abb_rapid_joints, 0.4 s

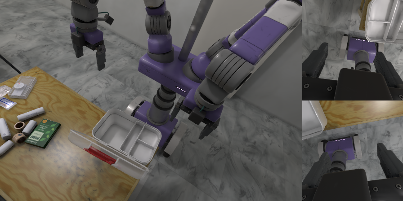R joints -11 18 -12 100 -18 63 7, 442 -231 309, 1 0 -100, 1 -100 0, 94. L joints -8 23 -3 97 -21 64 15, 460 189 298, 0 0 -100, 0 -100 0, 94. Torso joints 222. Camera 776 149 695, -62 -20 -76, -50 84 20
T_ROB_R: MoveAbsJ [-11.2,17.9,-12.5,99.9,-18.2,63.2,7.4], vmax, fine, tool0;
T_ROB_R: g_MoveTo 94.0;
T_ROB_L: MoveAbsJ [-7.7,22.7,-2.5,97.3,-21.2,63.6,15.4], vmax, fine, tool0;
T_ROB_L: g_MoveTo 94.0;
Set_torso [221.7];

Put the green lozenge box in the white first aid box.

T_ROB_R: MoveAbsJ [-4.0,26.7,-11.9,96.8,-16.6,50.3,-2.5], vmax, fine, tool0;
T_ROB_R: g_MoveTo 91.0;
